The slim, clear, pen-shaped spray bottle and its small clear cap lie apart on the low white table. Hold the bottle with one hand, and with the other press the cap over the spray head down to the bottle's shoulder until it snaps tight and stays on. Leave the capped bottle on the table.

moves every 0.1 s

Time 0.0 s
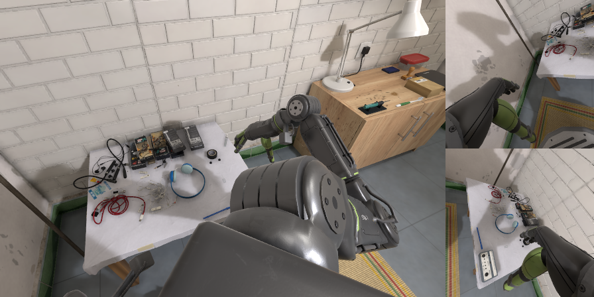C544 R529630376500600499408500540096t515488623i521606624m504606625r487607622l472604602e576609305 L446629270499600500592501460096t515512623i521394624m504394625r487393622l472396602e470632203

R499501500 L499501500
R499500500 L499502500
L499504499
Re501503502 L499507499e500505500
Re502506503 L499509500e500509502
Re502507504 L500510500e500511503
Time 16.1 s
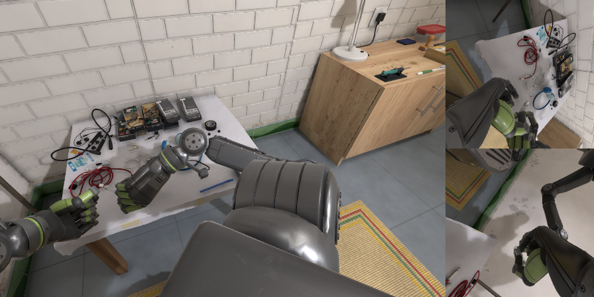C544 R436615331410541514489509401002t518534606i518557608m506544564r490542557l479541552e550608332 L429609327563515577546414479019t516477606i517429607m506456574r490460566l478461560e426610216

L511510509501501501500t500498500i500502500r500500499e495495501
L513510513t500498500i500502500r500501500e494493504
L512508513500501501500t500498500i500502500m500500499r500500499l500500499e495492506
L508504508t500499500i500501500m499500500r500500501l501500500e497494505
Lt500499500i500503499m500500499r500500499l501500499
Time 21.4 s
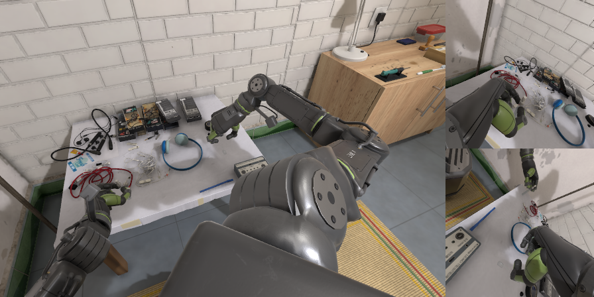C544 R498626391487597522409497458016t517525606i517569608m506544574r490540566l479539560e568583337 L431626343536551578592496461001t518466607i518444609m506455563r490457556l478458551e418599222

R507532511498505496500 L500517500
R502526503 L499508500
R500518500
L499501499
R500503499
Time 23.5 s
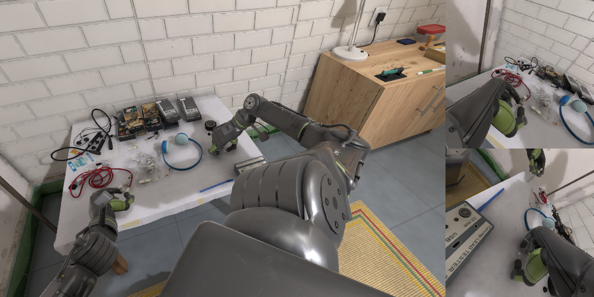C544 R498646396493598519407500463016t517525606i517568607m506544574r490540566l479539560e563587339 L430633343531555578592504460001t518466607i519444609m506455563r490457556l478458551e420601222

hold
L500502499500500501500
hold
Ri499501501
L499501500
R500504500 L499502500
R500506500i499502501 L500502500
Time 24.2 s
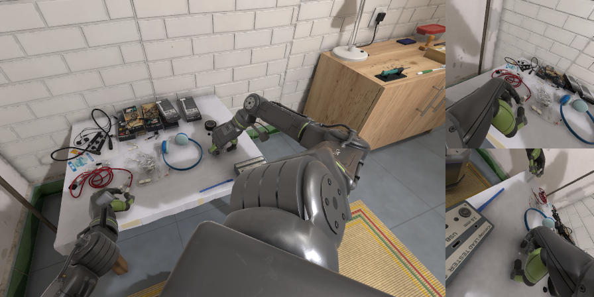C544 R498646396492598519407500463016t517525606i517568607m506544574r490540566l479539560e563587339 L430633343530555578592506460001t518466607i519444609m506455563r490457556l478458551e420601222

R500500500 L500501500
Ri499503502
Ri499502502
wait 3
R500502499
L500502500
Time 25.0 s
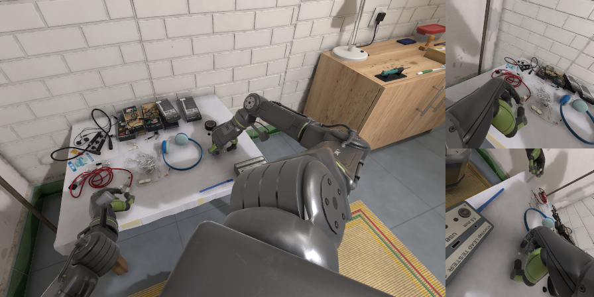C544 R498646396493598519407500463016t517525606i517569608m506544574r490540566l479539560e563587339 L430633343530555578592505460001t518466607i519444609m506455563r490457556l478458551e420601222

L500503500
L500503500
L500503499
Ri500501500 L500503499
L499503500
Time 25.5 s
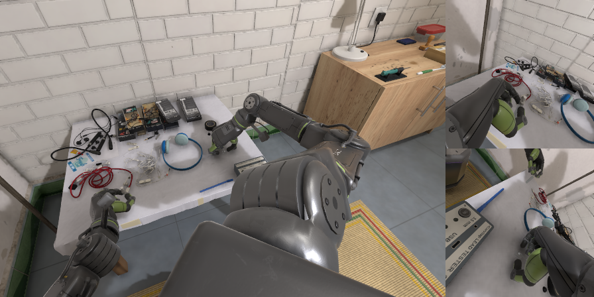C544 R498646396493598519407500463016t517525606i517569608m506544574r490540566l479539560e563587339 L431634343530555577592505460001t518466607i519444609m506455563r490457556l478458551e421602222

L499503500
L500503500
R500501500 L499501500
hold
hold
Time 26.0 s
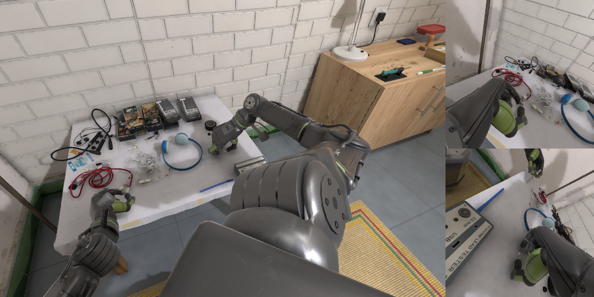C544 R498646396493598519407500463016t517525606i517569608m506544574r490540566l479539560e563587339 L430634343530555577592505460001t518466607i519444608m506455563r490457556l478458551e421602222

L500501499
hold
L500501500
hold
R499503500
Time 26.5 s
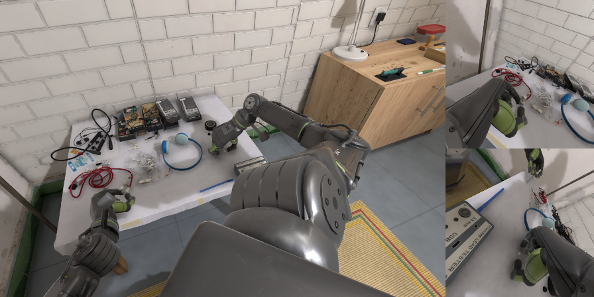C544 R498646396493598519407500463016t517525606i517569608m506544574r490540566l479539560e563587339 L430634343530555578592506460001t518466607i519444608m506455563r490457556l478458551e421602222

R499505500
R500501500
hold
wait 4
Ri499500501
R500501499
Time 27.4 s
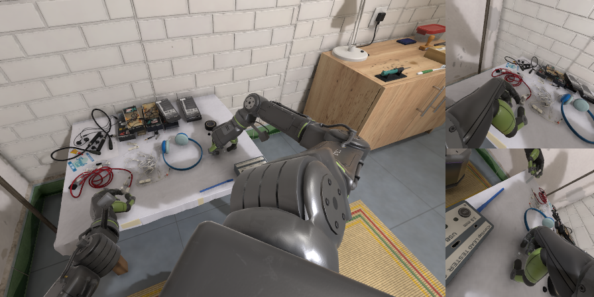C544 R498646396493598519407500463016t517525606i517569608m506544574r490540566l479539560e563587339 L430634343530555577592505460001t518466607i519444608m506455563r490457556l478458551e421602222

R502501498
R502502498
hold
hold
Rt501505500i501494500
hold
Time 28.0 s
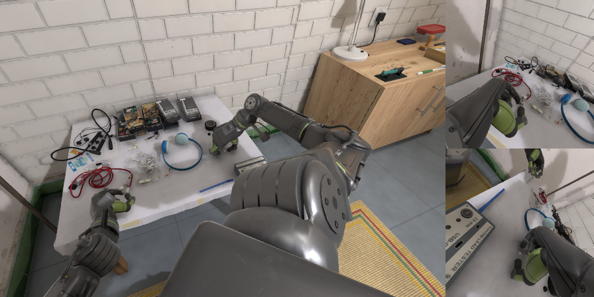C544 R499646396493598519407500463012t517528606i517566608m506544574r490540566l479539560e564587339 L430634343530555578592505460001t518466607i519444608m506455563r490457556l478458551e421602222

R500502499i501494499
Ri501495499
Rt500501500i501495500
Rt500502500i500495500
Rt500503500i500495500
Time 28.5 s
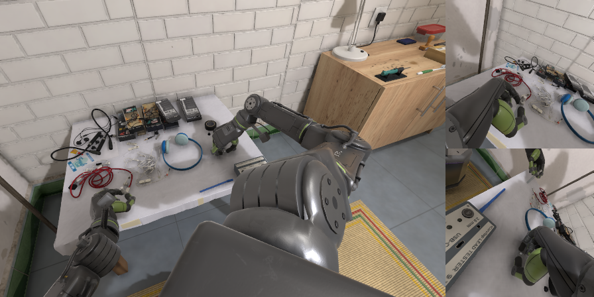C544 R499646396493598519407500463004t518532606i518558608m506544574r490540566l479539560e564587338 L430634343530555577592505460001t518466607i519444608m506455563r490457556l478458551e421602222

Rt500504500i500495500
Ri500500501
Rt500501499i500499499m500500499r500500499l500500499
Rt500502498i501497497m500500497r500500497l500500497
R500502500i501496497l501500497
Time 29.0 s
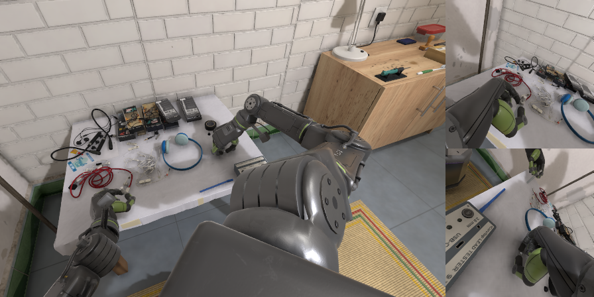C544 R499646396493598519407501463002t518534606i519557607m506544572r490540564l479539558e564587338 L430634343530555577592505460001t518466607i519444608m506455563r490457556l478458551e421602222

R499502500t501503499i501495498m500500497r500500497
R499502499t500503499m500500497r500500497l501501497
Rm500500497r500500497
Rm500500497r500500497l500500498
Rm500500497l500500498
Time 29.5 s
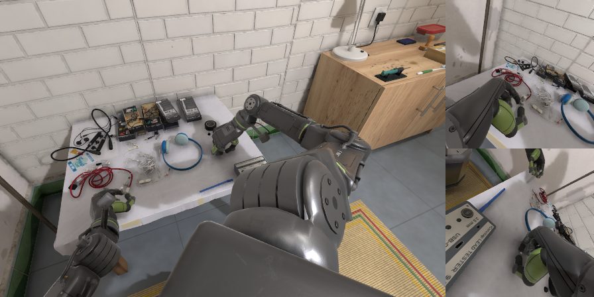C544 R499647396493598519407500463001t518534606i519556608m506544568r490540560l479539554e563587338 L430634343530555578592505460001t518466607i519444608m506455563r490457556l478458551e421602222

hold
Rm500501497r500501499l500501499
hold
hold
R500488499i501495498r499501499l500501499
R499472498499500500500t500507497i501492496 L500502500
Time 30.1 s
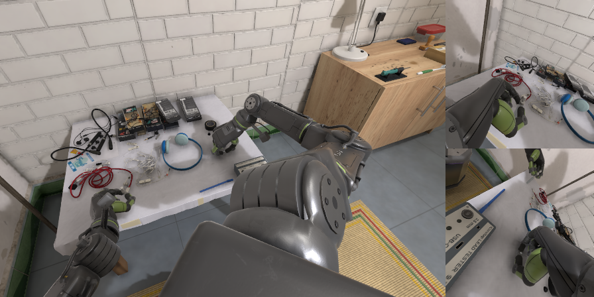C544 R499645396493598519407500463002t518534606i519557608m506545564r490541558l479541553e564587338 L431634343530555577592505460001t518466607i519444608m506455563r490457556l478458551e421602222

R491459494495501500500t501508496i502491495r500501499
R483455489489503499500t501509496i502490495m500500499r500501499
R473463483482505498500r500501499l500500499e490479519 L499502499
R466475478477507497500r500501499
R463484476475508497500
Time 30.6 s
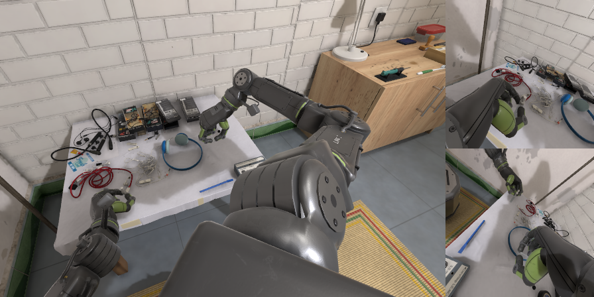C544 R488624388496600494405494471001t517534606i520555608m506545563r490542557l478541551e561578346 L430634343530555578592506460001t518466607i519444608m506455563r490457556l478458551e421602222

R462488476474508498500
R462490476474507499500
R464491476475507499500e479480518
R469493479478507498500e481480515
R474495483482506498500
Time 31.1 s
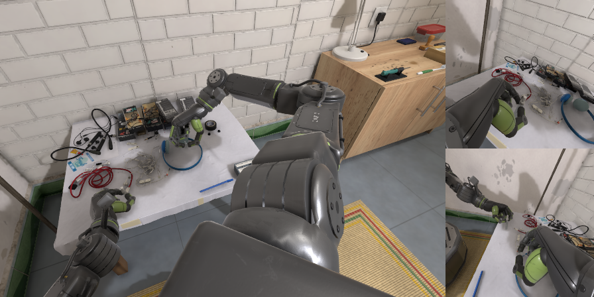C544 R468618373496586450401489488001t517534606i520555608m506545563r490543557l478541551e549568356 L431634343530555578592506460001t518466607i519444608m506455563r490457556l478458551e421602222

R477495485484505499500e484491509
R478496486485505499500e487509504
R477496485484506499500t503509496r499501499l500501500e489527499
R475496483484506499500e489531497
R471495481481506499500e486528497
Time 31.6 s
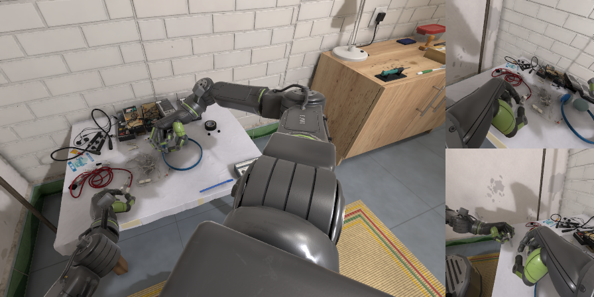C544 R456615365492569428401489500001t518534606i520555608m506545563r490543556l478542551e542574357 L431634343530555577592506460001t518466607i519444608m506455563r490457556l478458551e421602222

R467494477477507499500
R464494474476507498500
R463495472475508498500 L500502500t499490495
R466502471478507498500
R472511471482506499500
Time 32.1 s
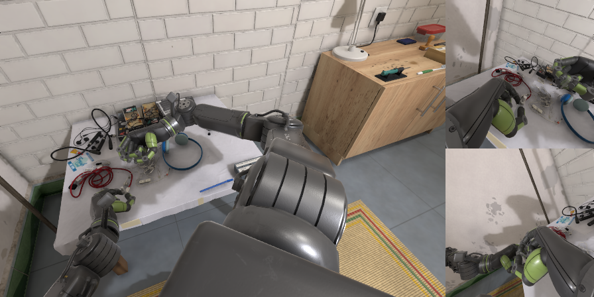C544 R437610350483533407401496516001t519534606i520555608m506545563r489544556l478542551e532589354 L431634343530555578592506460001t518466607i519444608m506455563r490457556l478458551e421602222

R482515476489504500500
R492517483
R497514490
R498511493500500500500
R499506496
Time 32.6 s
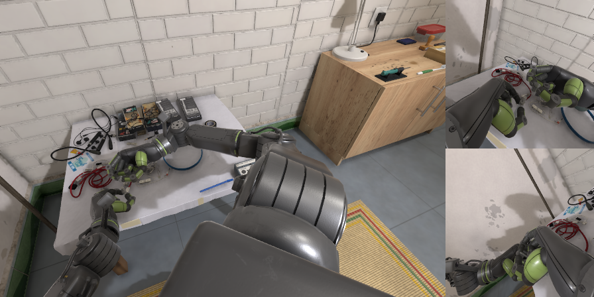C544 R430617340480520404402500521001t519534606i520555608m506545563r489544556l478542551e530597350 L431634343530555578592505460001t518466607i519444608m506455563r490457556l478458551e421602222

R500503498
hold
hold
R499501501498500500500
R498502502495500500500
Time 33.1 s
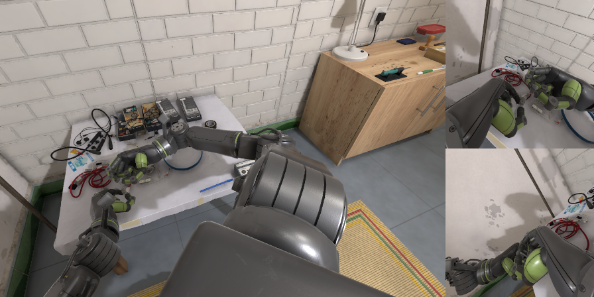C544 R430618340480518404402500521001t519534606i520555608m506545563r489544556l478542551e530598350 L431634343530555578592505460001t518466607i519444608m506455563r490457556l478458551e421602222

R496503502492500499500
R496503502491500499500e490512493
R496506502492500500500
R497509502493500500500
R499509501
